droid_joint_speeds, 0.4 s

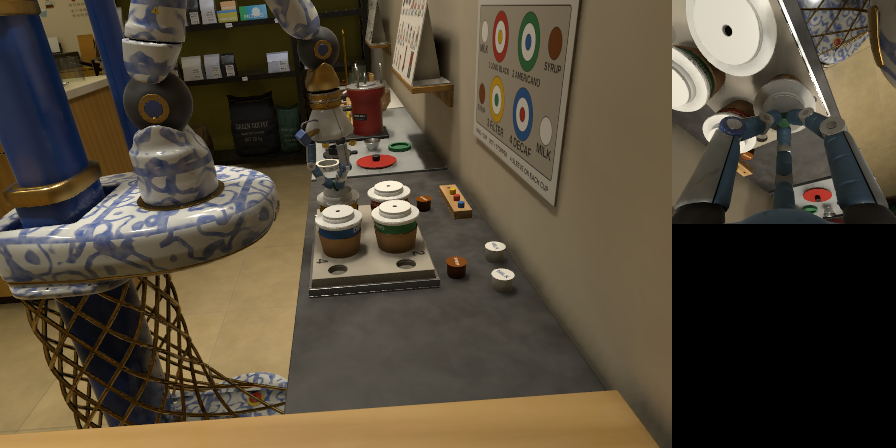R joints -10 11 3 140 -2 27 -105, 350 62 135, 3 0 -100, -50 86 -2, 9, tips 0 -12 146, 11 6 146, -11 6 147. Torso joints 528. Base. Camera 369 -808 453, -3 90 -43, 100 -1 -9

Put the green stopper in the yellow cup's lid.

[0.00, 0.04, 0.00, 0.00, -0.01, -0.04, 0.00, 1.00, 0.000, 0.000, 0.000, 0.000, 0.000, 0.000, 0.000, 0.000, 0.000, 0.000, 0.000, 0.000, 0.000]
